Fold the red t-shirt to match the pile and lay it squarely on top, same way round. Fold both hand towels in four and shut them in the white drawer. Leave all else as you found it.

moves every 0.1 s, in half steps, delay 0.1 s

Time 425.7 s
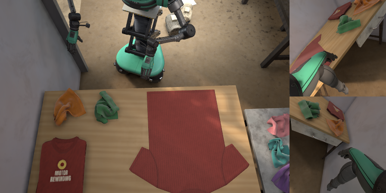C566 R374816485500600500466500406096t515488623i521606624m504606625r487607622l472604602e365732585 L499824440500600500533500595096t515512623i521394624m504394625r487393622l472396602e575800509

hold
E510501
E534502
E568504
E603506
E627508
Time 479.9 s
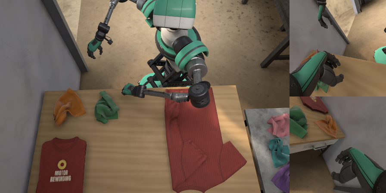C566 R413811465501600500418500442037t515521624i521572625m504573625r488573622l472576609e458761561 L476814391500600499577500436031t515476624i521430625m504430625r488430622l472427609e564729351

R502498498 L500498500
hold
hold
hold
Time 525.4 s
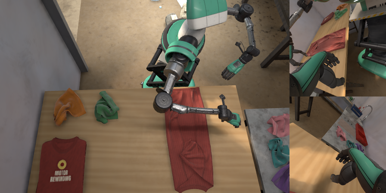C566 R633813347499600500600501496051t515514624i521580625m504580626r487581621l472583609e527756350 L648815433499600499581501559050t515486624i521420625m503420625r488420622l473418610e669769530

R568498566500496500500 L593496552501480498500
R553500555501496498500 L576498545502484501500
R537498540 L558498533502488501500
R519500521 L532498518
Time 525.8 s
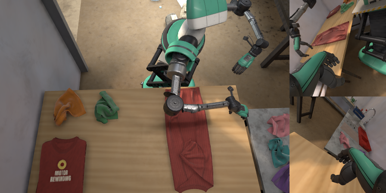C566 R645813359500600500600500499051t515514624i521580625m504580626r487581621l472583609e538755347 L665814443499600500572501569051t515486624i521420625m503420625r488419622l473418610e667768539

R506500507500500500500
R500500500
hold
hold
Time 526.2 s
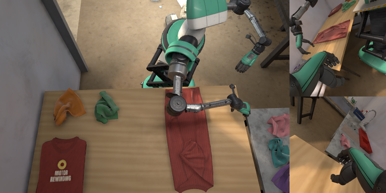C566 R647813360500600500600500499051t515514624i521580625m504580626r487581621l472583609e540756347 L667814445499600500571500570051t515486624i521420625m503420625r488419622l473418610e667768540

B500500498
B500501492
B500501483
B499502473
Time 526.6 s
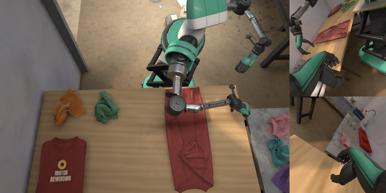C566 R645813359500600500600500497051t515514624i521580625m504580626r487581621l472583609e537756347 L667814443499600500573500569051t515486624i521420625m503420625r488419622l473418610e668768538

B499503463
B498504454
B499504446
B498505439
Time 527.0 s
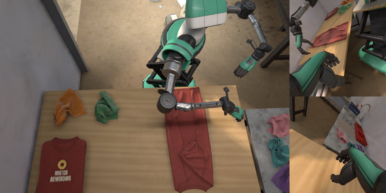C566 R630813351500600500599500485051t515514624i521580625m504580626r487581621l472583609e522756353 L662814432499600500580500559051t515486624i521420625m503420625r488419622l473418610e675768526

B498506432
B498506425
B498506420
B498506416
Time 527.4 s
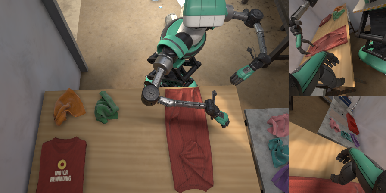C566 R601813342500600500593500463051t515514624i521580625m504580626r487581621l472583609e499756366 L651814413499600500592500539051t515486624i521420625m503420625r488419622l473418610e683768505

B498507414
B498507411
B498507410
B498507410
